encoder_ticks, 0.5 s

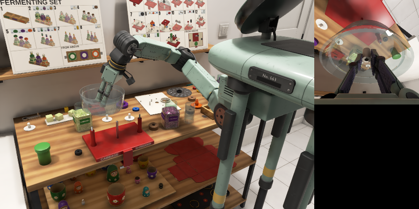R joints 5 109 -64 108 -86 97 -115, 541 400 213, 29 29 -91, -67 74 1, 22. Torso joints 618. Base. Camera -340 696 632, 76 -47 -44, -52 -86 3
2104,3283,1320,3277,1073,3151,735,22,618,0,0,2048

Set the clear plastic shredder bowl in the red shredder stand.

2177,3229,1330,3424,1077,3152,766,0,618,0,0,2048
